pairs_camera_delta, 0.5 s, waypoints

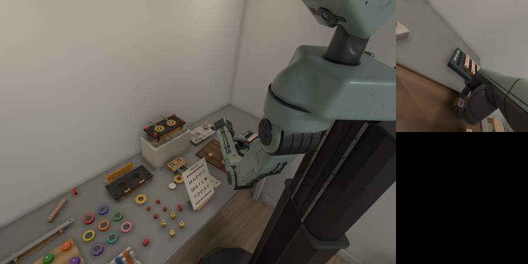R 233 123 1322, 6 88 47, 83 -31 47, 10, tips 20 36 149, 21 77 150, 8 52 90, -13 49 79. Base. Camera 931, 5 -79 -62

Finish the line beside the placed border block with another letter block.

position x=+3 y=-40 z=-31 rotation rx=-1.1 ry=-3.8 rz=-1.4 grip=-10 thumb thumb_x=+1 thumb_y=+13 thumb_z=-4 index index_x=+2 index_y=-13 index_z=-4 middle middle_x=+0 middle_y=+0 middle_z=-8 ring ring_x=+0 ring_y=+0 ring_z=-6 | base forward=+0 left=+0 turn_left=+0.0
